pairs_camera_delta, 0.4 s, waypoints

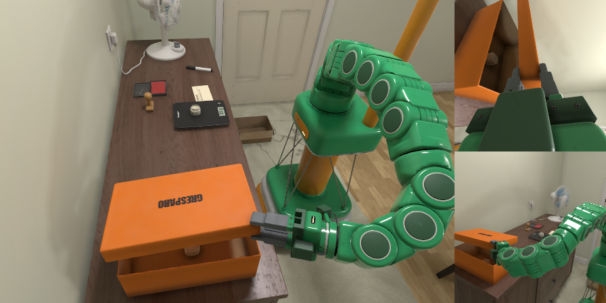R 62 154 601, -95 -11 28, -8 -81 -59, 35. Camera 734, 4 -72 -69

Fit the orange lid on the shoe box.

position x=-2 y=+28 z=+22 rotation rx=+0.0 ry=-0.5 rz=-0.2 grip=-35
